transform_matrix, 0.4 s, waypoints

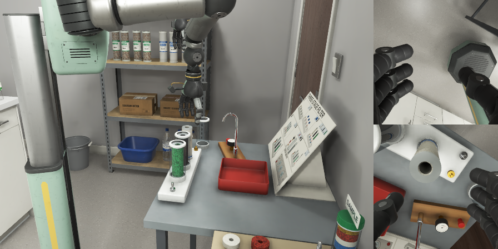R 428 -31 1048, -1 3 -100, -15 99 3, 77, tips 0 -46 145, 23 45 146, 0 48 147, -23 45 147. L 524 550 1252, 0 -1 -100, 11 -99 1, 52, tips 0 36 145, 23 -33 147, 0 -34 146, -23 -34 146. Base. Camera 125 -1115 1429, 24 91 -34, 97 -25 0
right matrix: -0.989 -0.151 -0.007 0.428 -0.151 0.988 0.032 -0.031 0.002 0.032 -0.999 1.048; gripper: 0.077; thumb: 0.000 -0.046 0.145; index: 0.023 0.045 0.146; middle: 0.000 0.048 0.147; ring: -0.023 0.045 0.147
left matrix: 0.994 0.109 0.005 0.524 0.109 -0.994 -0.013 0.550 0.003 0.013 -1.000 1.252; gripper: 0.052; thumb: 0.000 0.036 0.145; index: 0.023 -0.033 0.147; middle: 0.000 -0.034 0.146; ring: -0.023 -0.034 0.146
base: 0.000 0.000 0.000

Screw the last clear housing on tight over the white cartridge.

right matrix: -0.539 -0.841 -0.036 0.485 -0.842 0.539 0.013 0.056 0.008 0.037 -0.999 1.039; gripper: 0.075; thumb: 0.000 -0.047 0.144; index: 0.023 0.046 0.146; middle: 0.000 0.046 0.147
left matrix: 0.994 0.109 0.005 0.524 0.109 -0.994 -0.013 0.550 0.004 0.014 -1.000 1.253; index: 0.023 -0.034 0.147; ring: -0.023 -0.033 0.147
